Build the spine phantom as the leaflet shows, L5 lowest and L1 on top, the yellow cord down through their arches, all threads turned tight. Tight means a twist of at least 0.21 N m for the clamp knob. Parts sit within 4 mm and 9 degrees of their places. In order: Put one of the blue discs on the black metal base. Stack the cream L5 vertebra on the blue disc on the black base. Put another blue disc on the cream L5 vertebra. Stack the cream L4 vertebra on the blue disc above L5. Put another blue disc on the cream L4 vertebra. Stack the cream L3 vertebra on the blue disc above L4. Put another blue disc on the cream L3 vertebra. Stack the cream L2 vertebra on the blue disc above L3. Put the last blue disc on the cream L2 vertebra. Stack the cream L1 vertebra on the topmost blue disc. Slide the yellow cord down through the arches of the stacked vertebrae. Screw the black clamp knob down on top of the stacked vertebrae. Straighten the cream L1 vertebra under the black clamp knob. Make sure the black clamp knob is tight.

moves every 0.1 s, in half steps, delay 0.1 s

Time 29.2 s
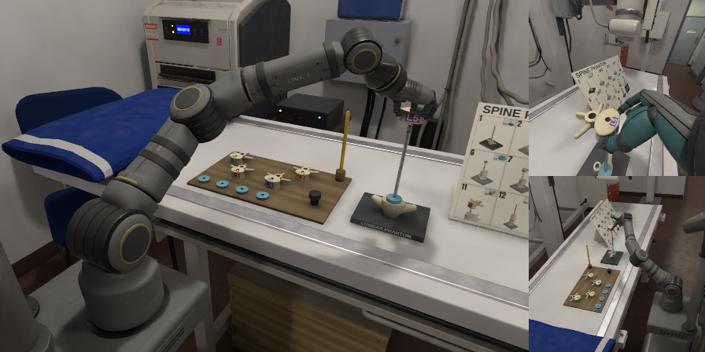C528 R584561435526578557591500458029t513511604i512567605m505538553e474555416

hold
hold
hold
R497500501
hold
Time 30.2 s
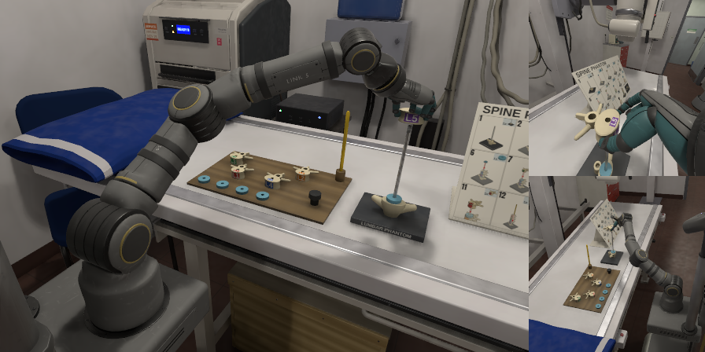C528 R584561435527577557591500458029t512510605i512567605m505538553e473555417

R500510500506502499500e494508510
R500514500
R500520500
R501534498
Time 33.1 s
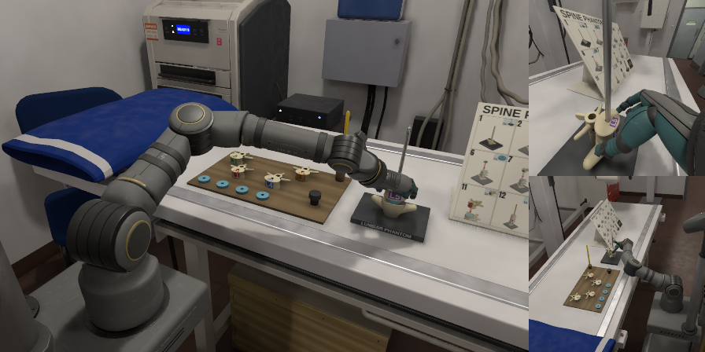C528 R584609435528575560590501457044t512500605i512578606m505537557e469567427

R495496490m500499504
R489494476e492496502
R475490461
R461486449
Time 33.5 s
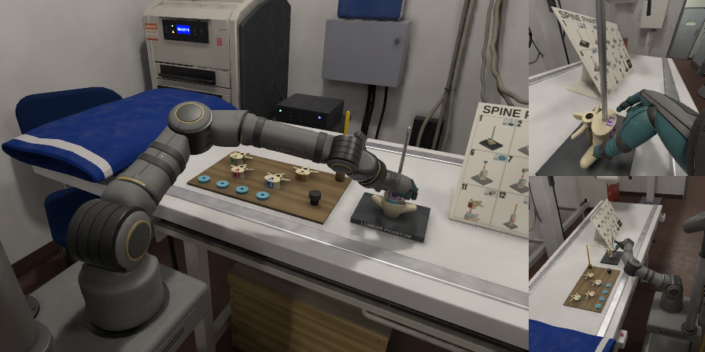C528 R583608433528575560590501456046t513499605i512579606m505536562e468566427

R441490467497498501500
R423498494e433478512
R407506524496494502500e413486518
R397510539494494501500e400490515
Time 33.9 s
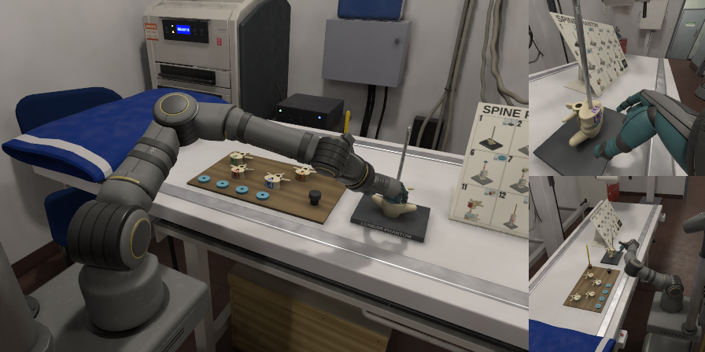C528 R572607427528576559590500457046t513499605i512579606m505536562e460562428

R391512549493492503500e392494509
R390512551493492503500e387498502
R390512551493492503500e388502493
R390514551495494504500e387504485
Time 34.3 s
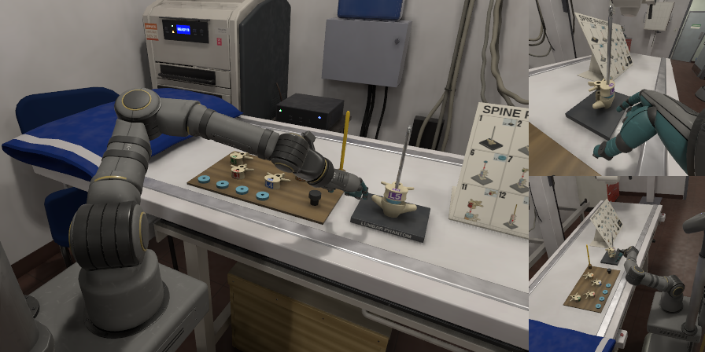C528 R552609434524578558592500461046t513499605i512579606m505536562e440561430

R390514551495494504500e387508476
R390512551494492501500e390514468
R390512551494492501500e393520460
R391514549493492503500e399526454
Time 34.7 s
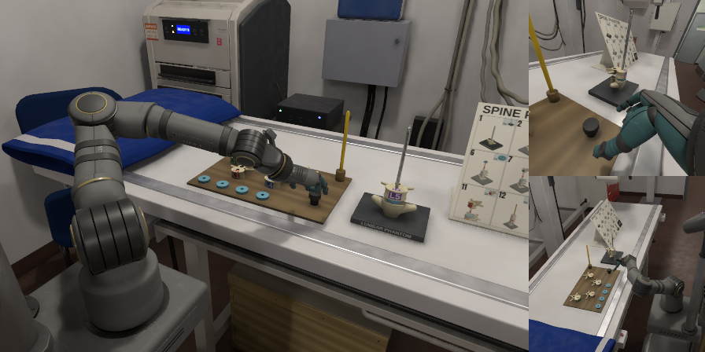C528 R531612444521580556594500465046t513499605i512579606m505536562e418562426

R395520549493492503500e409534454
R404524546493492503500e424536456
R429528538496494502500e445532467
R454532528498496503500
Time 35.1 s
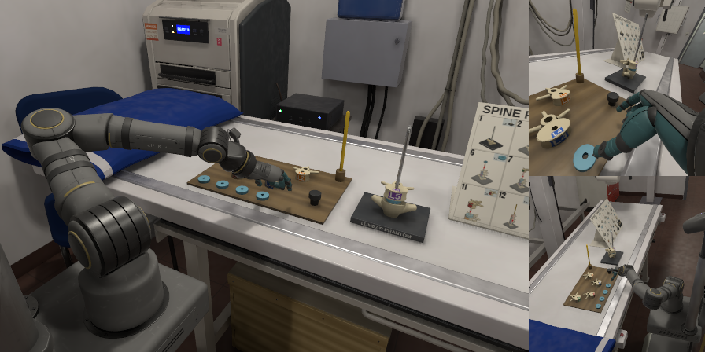C528 R510615453518582554595499470046t513499605i512579606m505536562e400568417

R479526518
R495516508499498502500
hold
R503502499
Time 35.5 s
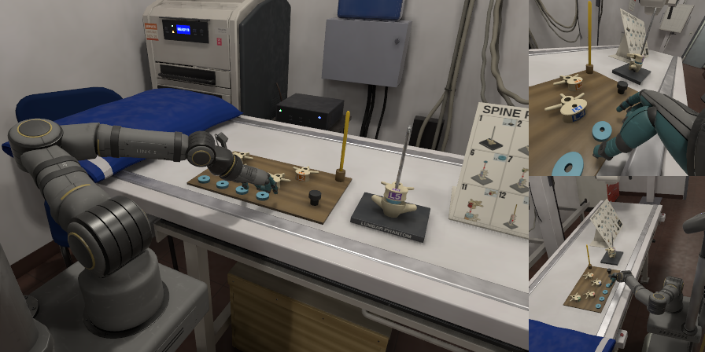C528 R504620457516583553596500472046t513499605i512579606m505536562e396571415

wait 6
R503500499
hold
hold
hold
R502508504t500504500i501496500
R503516507
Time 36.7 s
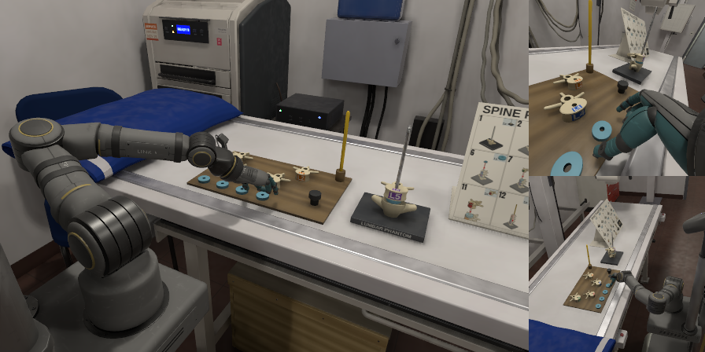C528 R504620457515583553596500472046t513499605i512579606m505536562e397571415

R505522510i500496500
R505524510t500503500i500496500
R505520508t500503500i500496500
R504512505t500503500
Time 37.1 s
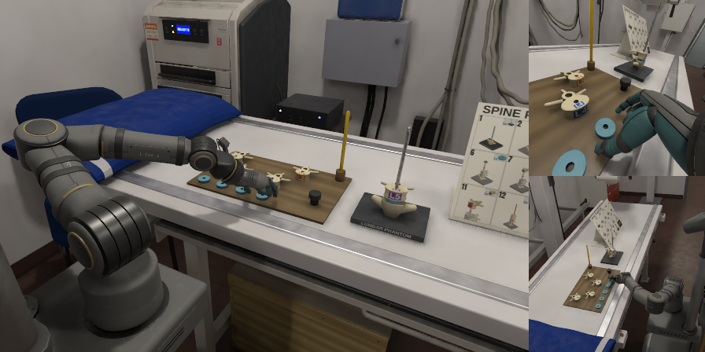C528 R504624458515583553596500472039t513503605i513574606m505536562e398572416

Rt500499500i500499500
Rt500504500i500495500m500500499
Rt500501500i499500500m500500501
R500500500t500502500i500497500m500500501
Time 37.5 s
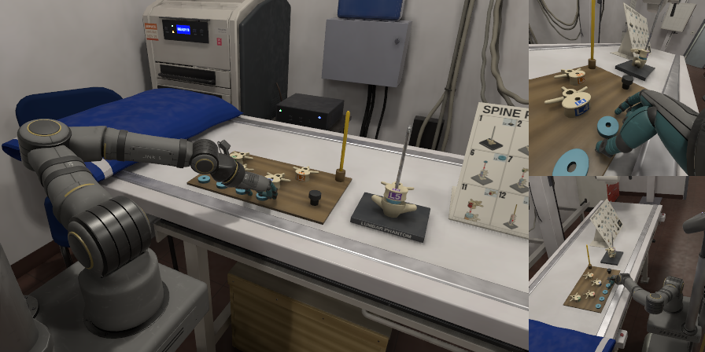C528 R505626459515583553596500472036t513505605i513571606m505536562e398572417

Ri500502500
Rt500504500i500495500
R501502498t500509500i500490500
R501502498500498500500t500511500i500489500
Rt500511500i500491500
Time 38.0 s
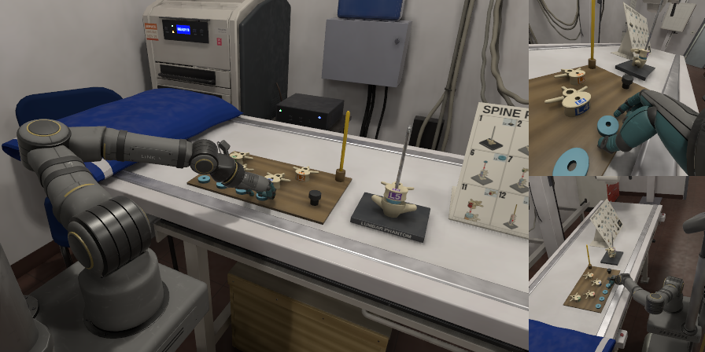C528 R505626459515583553596500472025t513512605i513563606m505536563e398572417

Rt500510500i500494500
R502500501t500501499i501495499m500500499
Rt500506498i501490497m500500498
R502500501t500505498m500500497
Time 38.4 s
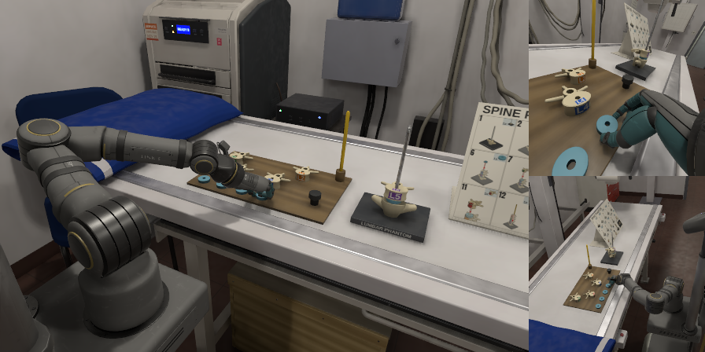C528 R504626459515583553596500473019t513516605i513559606m505536562e398572417

R503490499t500505499i500495499m500500497
R506474499t500506499m500500497
R520452494500502500500m500500497
R538434489500504500500t500508499i501494499
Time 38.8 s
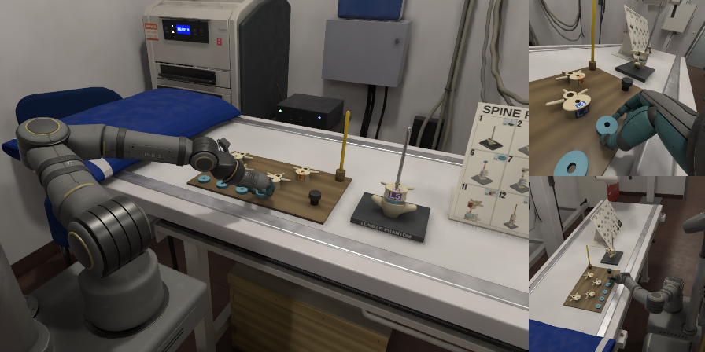C528 R505623459515583553596500473019t513516604i512558605m506536559e398571417

R558422483500506500500i501493499m500500497e535480523
R573418478500506500500
R583418474500508500500
R585420474500508500500
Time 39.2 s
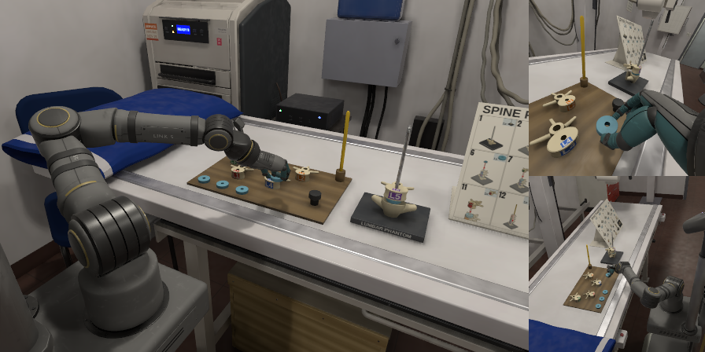C528 R516608455517583552595500469018t512516604i512558606m506536555e405567420

R585420474501508498500
R585420474501508498500
R587422472500508500500e578476519
R589424472500508500500
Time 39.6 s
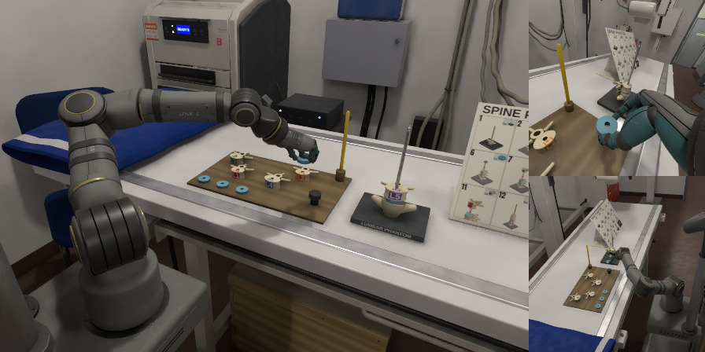C528 R532593451520583552593500465018t512516604i512558606m506536555e418560425

R591428473500508500500t501508499i501491498m500501499
R592430471501508498500t501509499i501490498
R594432472501506498500t501511498i501489497m500501498
R595434470501506498500t501512498i502488497e598486491
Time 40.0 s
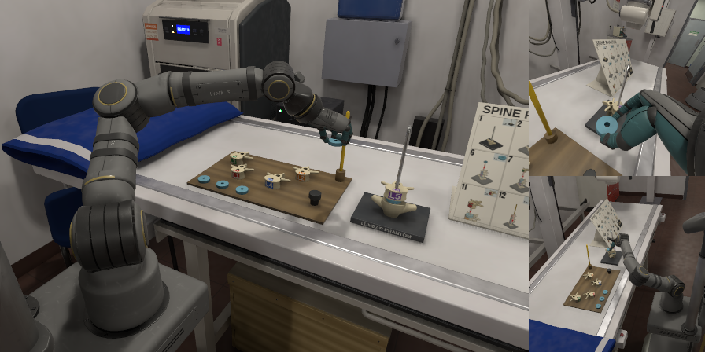C528 R550579445522584550592500460018t513516605i512557606m506537554e435556427

R595436470501508498500t501514497i502487496e603492487
R597438471501508498500t501515497i502486496e606496480
R597446471501508498500e608498469
R595456470501506498500e606504461
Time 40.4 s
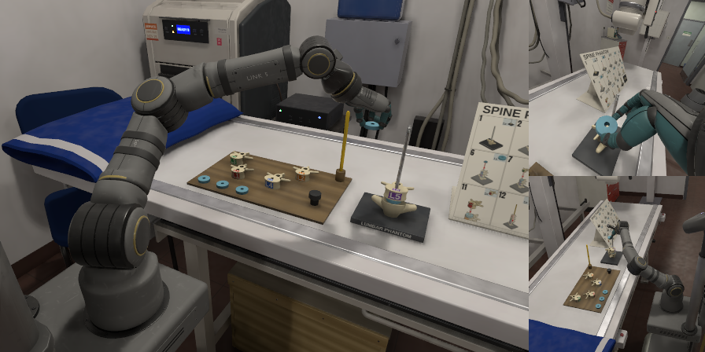C528 R568567440525584549589500455018t513517604i512557605m506538553e455554424

R578474474501506498500e589510464
R560490481e565512473
R537500490
R519500496t501512497i502489497
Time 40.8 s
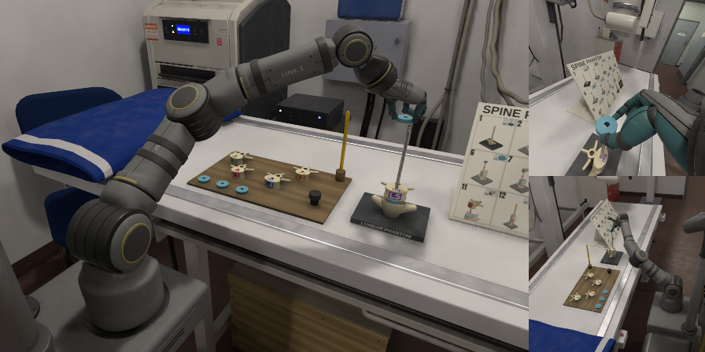C528 R582563435526583548588500452018t513517604i512557605m506538553e472555418

R508500498500502500500t501508499i501493499
Rt501506499i501494499
Rm500500501
hold
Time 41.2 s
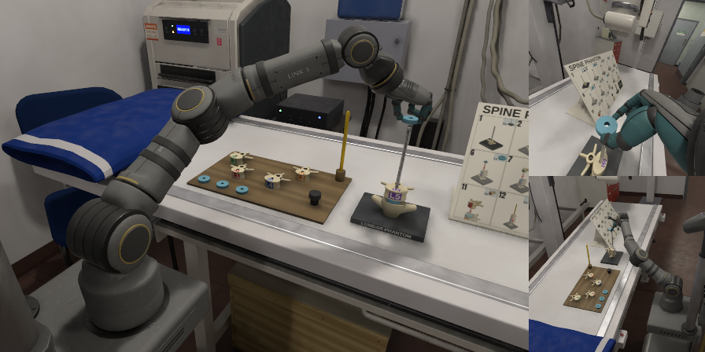C528 R584563435527583548588500452019t513516604i512558606m506538553e475556416

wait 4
R497498501
hold
hold
hold
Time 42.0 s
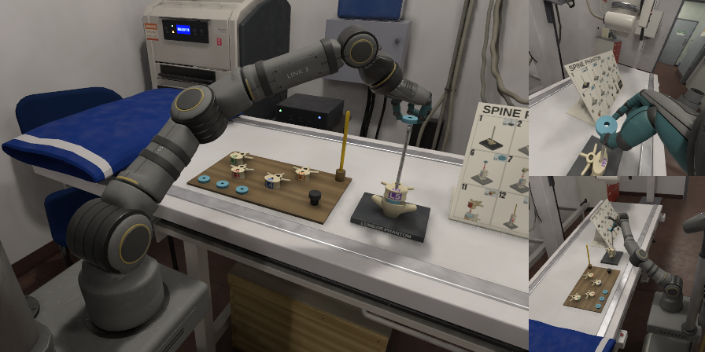C528 R583563435527583548588500452019t513516604i512558606m506538554e475556416

R502504497502500497500
R503508495503500495500
R502512494
R500516496
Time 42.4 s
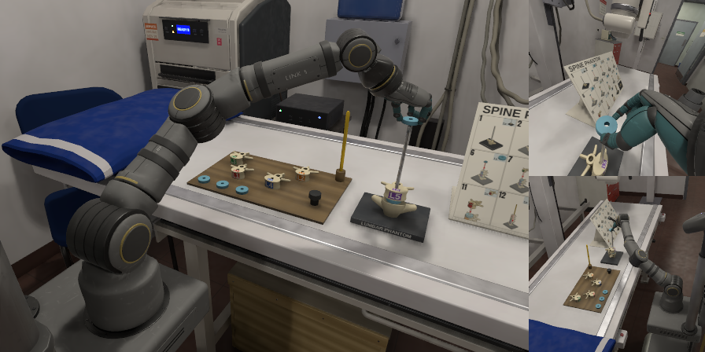C528 R584564434528582549588499452019t513516604i512558606m506538554e474556417

R501522498
R502530501
R500550500
R500572500
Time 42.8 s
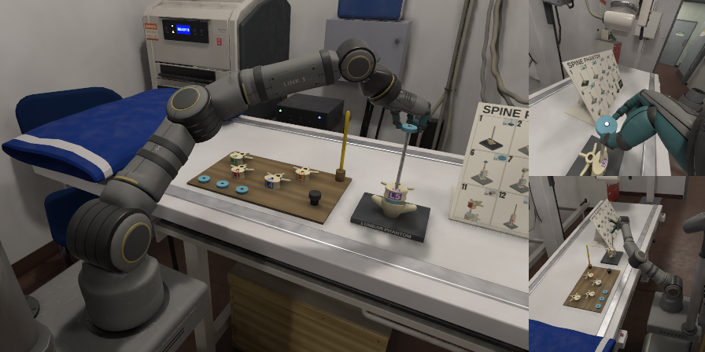C528 R584569434529582550588499452019t513516604i512558606m506538554e472556419

R499592502
R500604500t499506499m500500501e484524525
R500608500501500498500t499508499i501492498e489526524
R500604500t499506499i501494498m499500500e492526521
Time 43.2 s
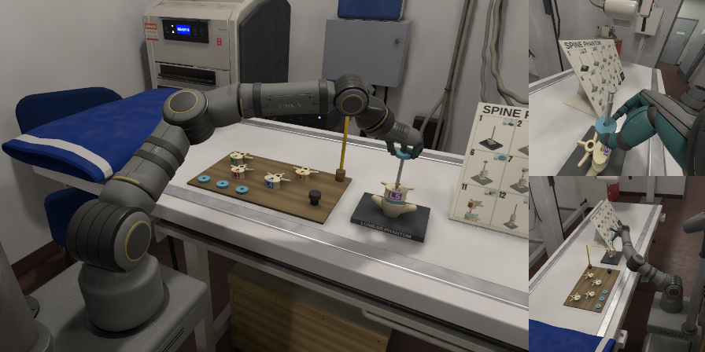C528 R584586434529582550588499452018t513517604i512557606m506538554e469559423

R500588500500500500500t500506499e499520513
R500568500e502516508
R500544500t501507499i501494499e501510506
R500524500e501506503
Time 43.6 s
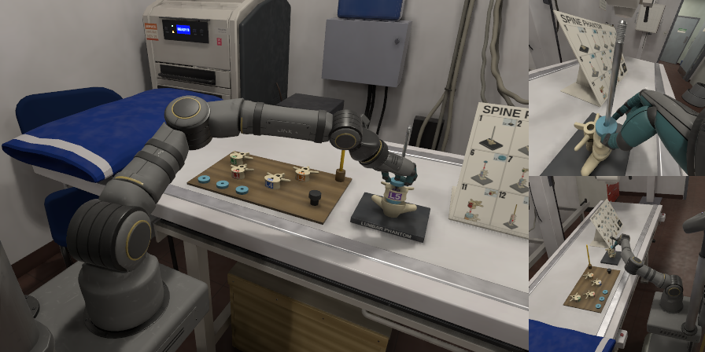C528 R584602434529582550588499452018t512516604i513557605m505538554e468563426

Re502502501
hold
hold
Rt500505499i500495499
Rt500502500i500498500
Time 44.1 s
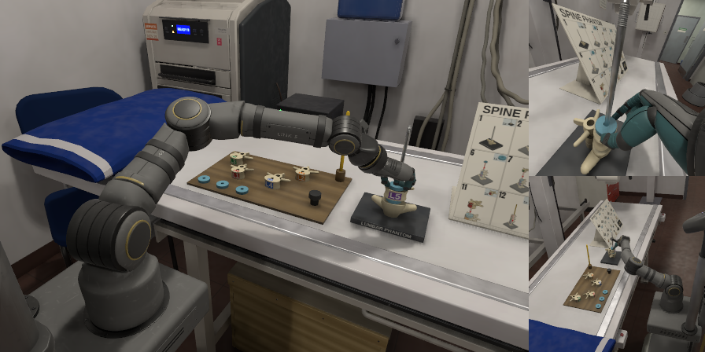C528 R584604434529582550588499452018t512517604i513557605m505538554e468564426

Rt500499500i500501500
Rt500498500i500501500
Rt500498500i500502500
Rt500497500i500502500
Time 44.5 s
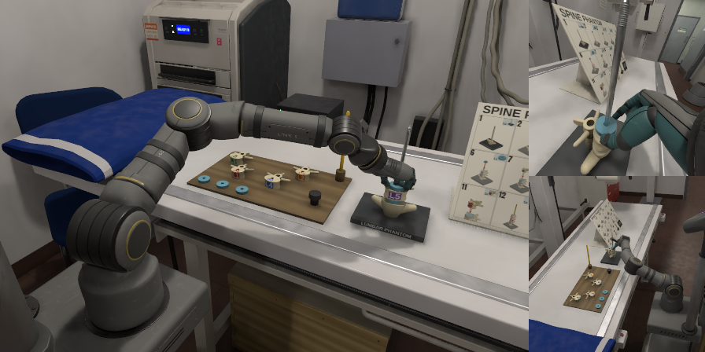C528 R584604434529582550588499452020t513515604i512559605m505538554e468564426

Rt500495500i500507500m500500501
R500500500t500490500i500512500m500499504
Rt500486500i500516500m500499506
Rt500490500m500499506
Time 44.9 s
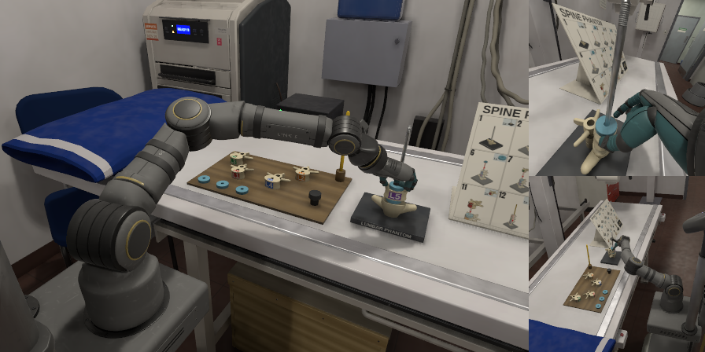C528 R584604434529582550588499452029t512510604i512566606m505537555e468564426

hold
Rm501500502
R499498497i500501500
R496496488m500500501
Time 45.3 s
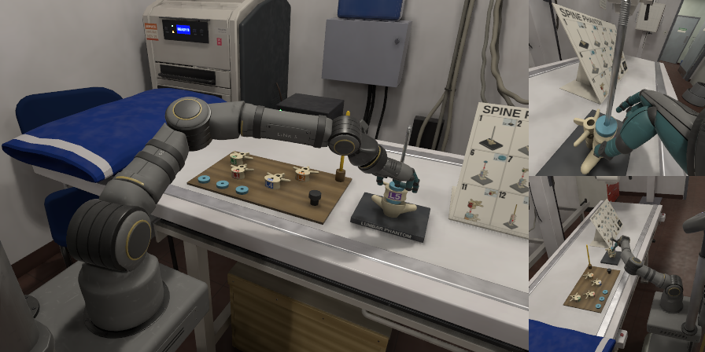C528 R584604434529582550588499452044t512500604i512577606m505536561e468564426

R487494475
R473488461
R458486454
R442490475500502500500e447472502
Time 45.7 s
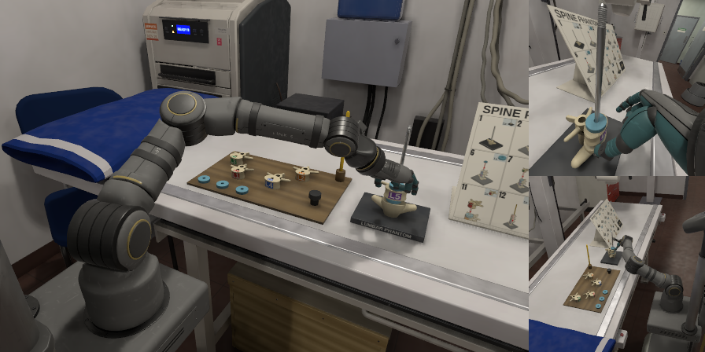C528 R580603429529582550588498452044t512500604i512578606m505536562e466561425

R429500507e429488514
R414508542499504502500
R404512562499506502500
R398514570499506502500
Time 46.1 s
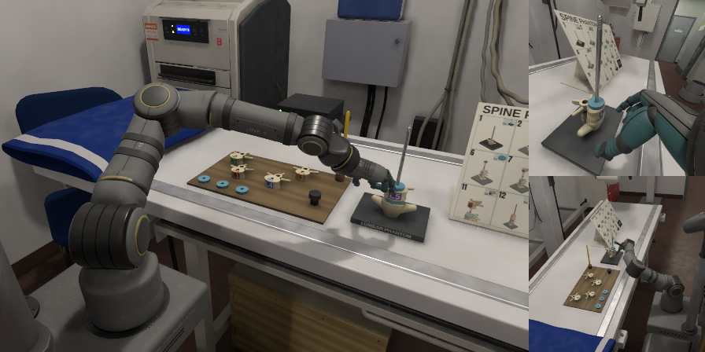C528 R566603431530582549587499450044t512500604i512578606m505536562e453557427

R397514572502506501500e393536519
R397514572502506501500e393548515
R399514573e396558510
R399514573499504502500e403560500
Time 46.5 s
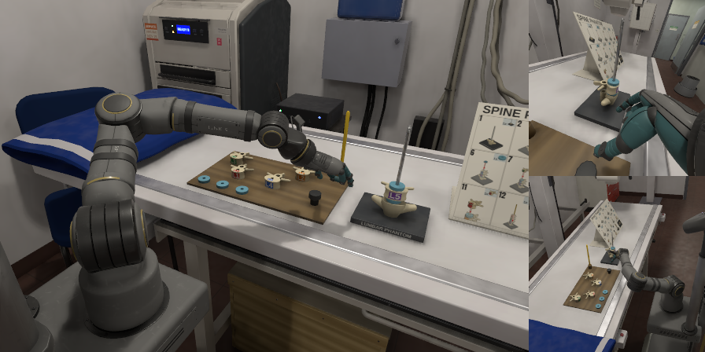C528 R546606445531581549585499447044t512500604i512578606m505536562e432563430

R400514571499506502500e410564492
R398514570499506502500e417562485
R400516571502506501500e426562482
R403520571502506501500e437560479
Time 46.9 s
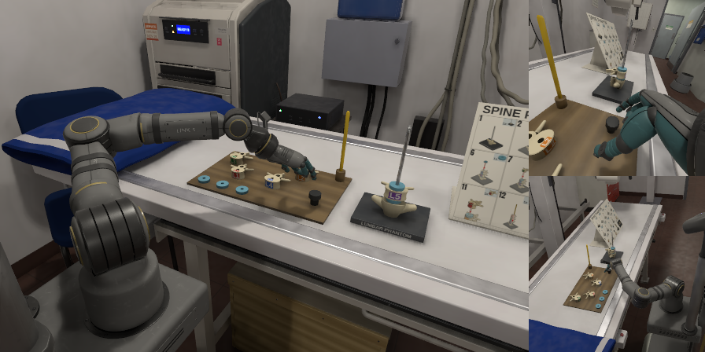C528 R526608458533582547583499444044t512500604i512578606m505536562e414575429

R410526566501506503500e449558479
R432530554499506502500e469544485
R456534539e484532492
R480528520e490522496
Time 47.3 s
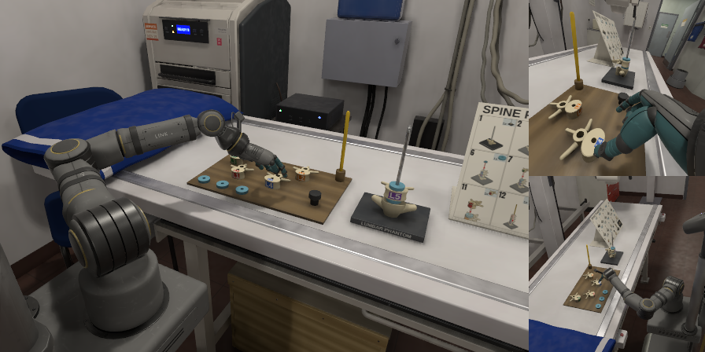C528 R511613470535582546580500440044t512500604i512578606m505536562e404586425

R494516510
R502508501
hold
R503500499
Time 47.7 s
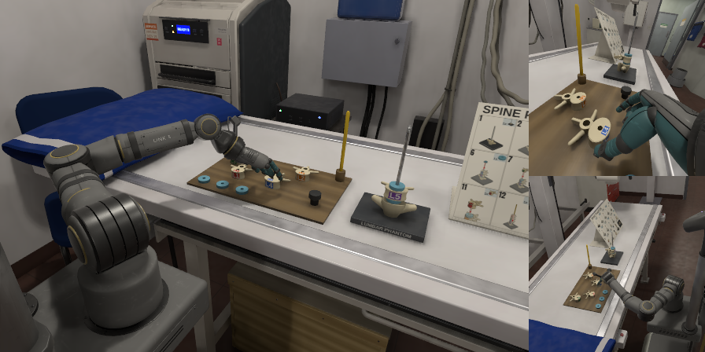C528 R509616472535582546580500440044t512500604i512578606m505536562e403589425

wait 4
R503500499
hold
hold
hold
R505510503e507510504
R509520508502502501500e507520507
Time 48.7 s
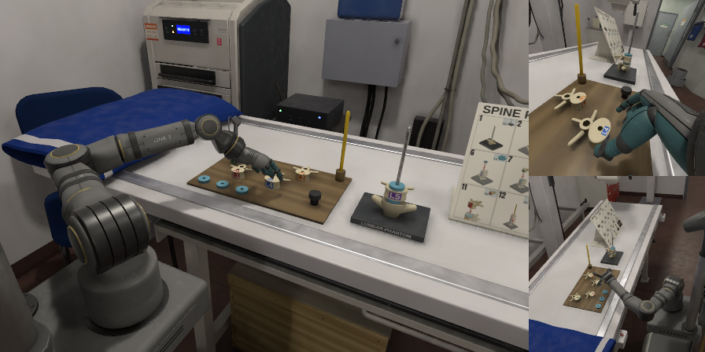C528 R509616472534582546580500440044t512500604i512578606m505536562e403589425

R515532514e512524510
R515534517e514514511
R513530513
R506516509
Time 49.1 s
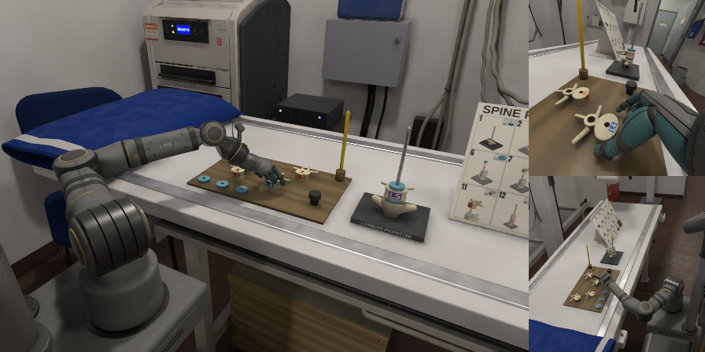C528 R512622475535582546580500440044t512500604i512578606m505536562e406592427

hold
hold
hold
R502502501t500503500i500499500
Rt500508500i500493500
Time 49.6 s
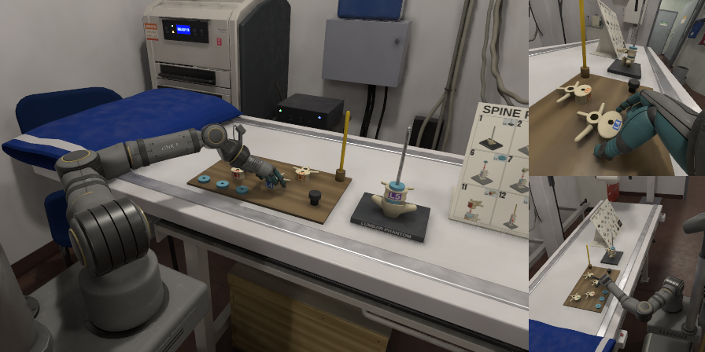C528 R512624475535582546580500440044t512500604i512578606m505536562e406593427

Rt500512500i500489500
Rt500511500i500490500
R501500498t500510500i500490500
Rt501501500i501498500
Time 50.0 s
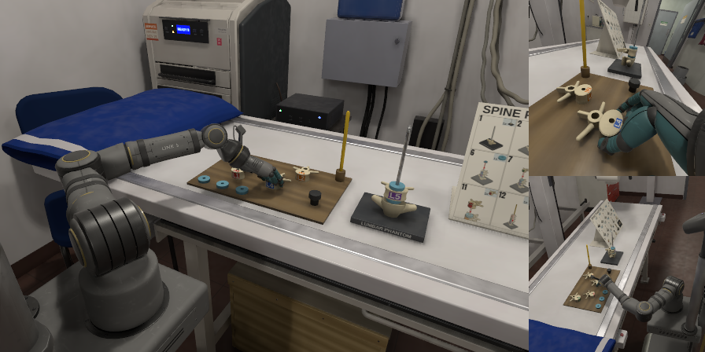C528 R512624475535582546580500440030t512510605i512569606m505536562e406593427

Rt501507499i501492499m500500498
R502494501t501514498i502486498m500500497
R503482499i501486498
R510462495501500498500t501518497i502482497m500500497
R522442488501498498500
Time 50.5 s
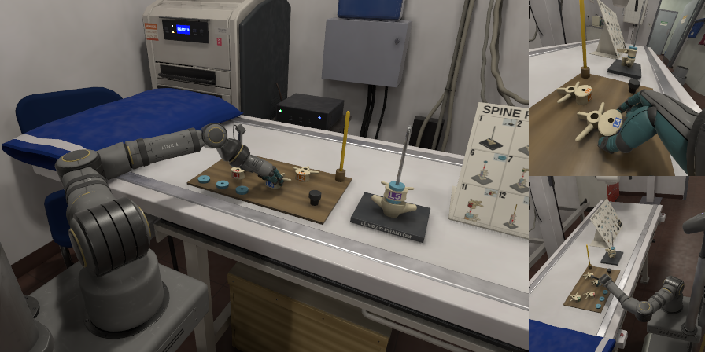C528 R512623475535582546580500440029t513511604i513567605m505536560e406593427

R540428478500496500500m501500497
R562422466500494500500i501482497e535450515
R577422457501494498500
R582424453501492498500m500500497
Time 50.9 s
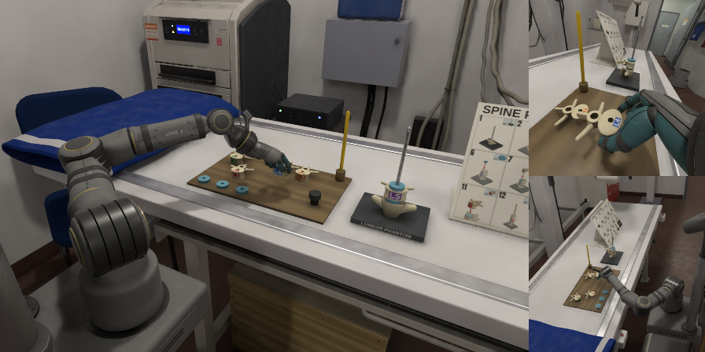C528 R519611472534581547581500441028t513511604i513567605m506536557e410585429

R582424453501492498500
R584424454501492498500
R584424454501494498500
R584426454501494498500m500501499e573442497
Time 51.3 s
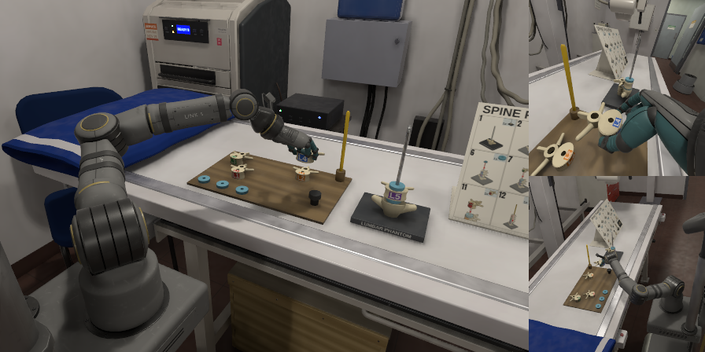C528 R534596463532581549584500446028t513511604i512567605m506536554e421572431

R582424453501492498500e576448492
R582424453501492498500
R582424453503492499500
R583424456503492499500
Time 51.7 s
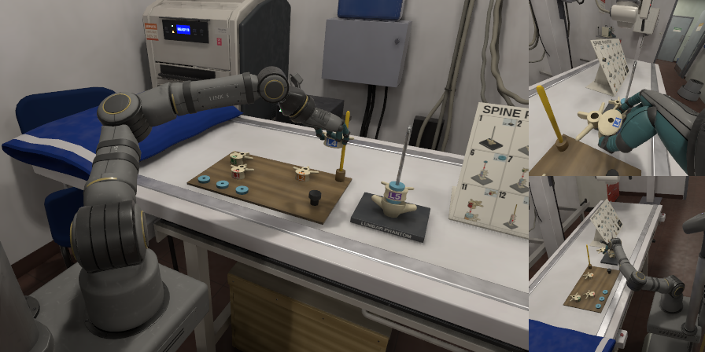C528 R550582455530581551587500450028t513511604i512567605m506537553e436562430

R584426454501492498500
R584428454501492498500
R585436452501492498500e599480461
R589450450503492499500e601490457
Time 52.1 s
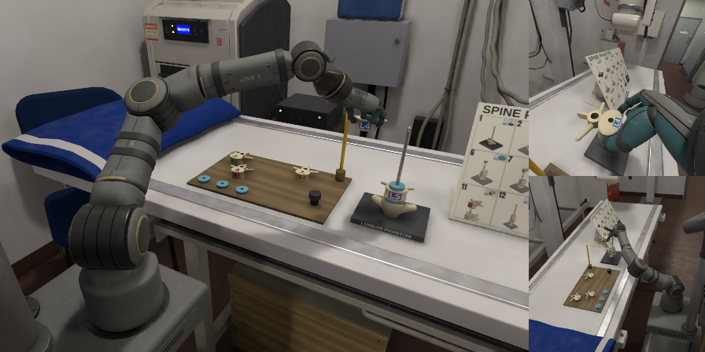C528 R566568446527580553589500455028t513511604i512567605m506537553e453553424

R582470453
R568486460501496498500
R546496472501496498500
R526500486
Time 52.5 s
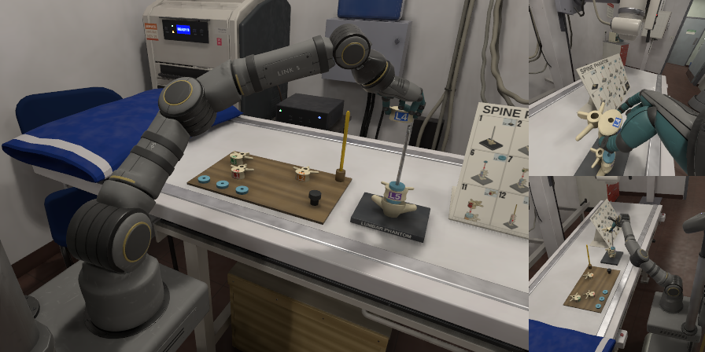C528 R581561438525580554591500458028t513511604i512567605m506537553e471552416

R513500494
hold
hold
hold
